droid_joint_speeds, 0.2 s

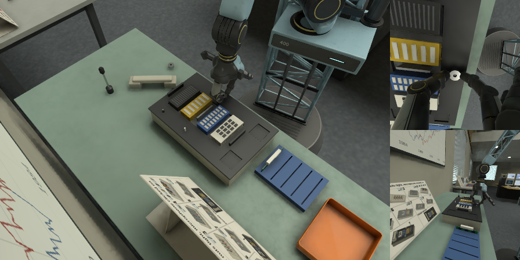R joints 52 20 34 133 -22 31 -169, 482 -167 105, 0 0 -100, -98 19 0, 21, tips 0 -23 179, 30 126 155, 0 21 180, -30 124 158. Torso joints 480. Base. Camera 1115 100 899, -46 -30 -84, -50 87 -3

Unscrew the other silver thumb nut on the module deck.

[0.01, 0.01, 0.00, -0.02, 0.05, 0.03, 0.04, 0.96, 0.000, -0.037, 0.018, 0.000, 0.000, 0.000, 0.000, 0.059, 0.025, 0.000, -0.005, 0.005, 0.000, 0.000, 0.000, 0.00]
